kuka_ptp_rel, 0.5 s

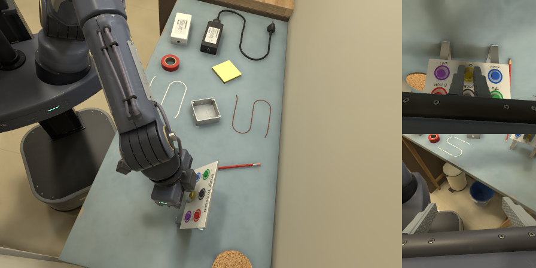R joints -6 8 1 112 35 61 80, 376 -59 202, 0 77 -64, 100 -1 -1, 110. L joints -9 45 -12 68 -32 57 62, 638 278 76, 23 27 -94, -74 68 1, 14. Torso joints 476. Camera 769 166 656, -38 33 -86, 50 86 11

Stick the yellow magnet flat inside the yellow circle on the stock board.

R: PTP_REL {A1 0.00, A2 0.05, A3 0.00, A4 -0.06, A5 -0.01, A6 0.01, A7 0.02}
L: PTP_REL {A1 0.17, A2 0.21, A3 -0.26, A4 0.03, A5 -0.19, A6 -0.74, A7 0.13}
L: GRIP(11.1)
